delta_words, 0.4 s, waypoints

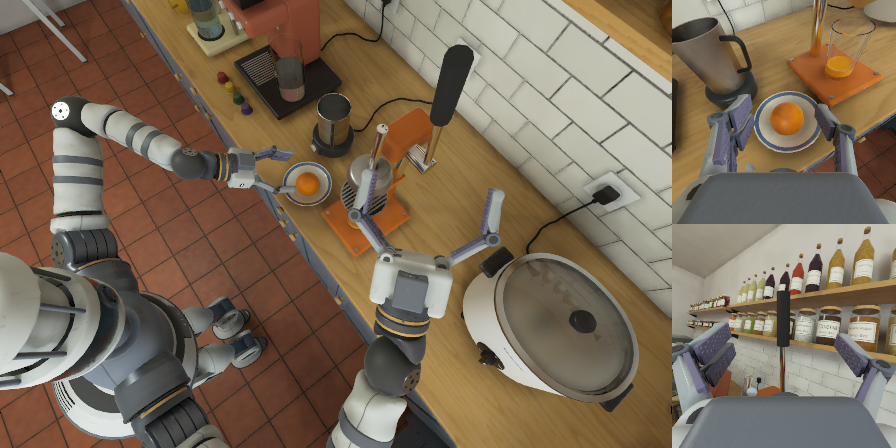R 111 295 155, 14 -51 85, 96 -16 -25, 120. L -106 702 383, 86 48 19, 16 11 -98, 79. Camera 806, 2 94 33, 100 -3 0

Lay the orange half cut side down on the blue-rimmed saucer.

R tipaway 0 L left 17 up 17 near 4 tipaway 0 open 41
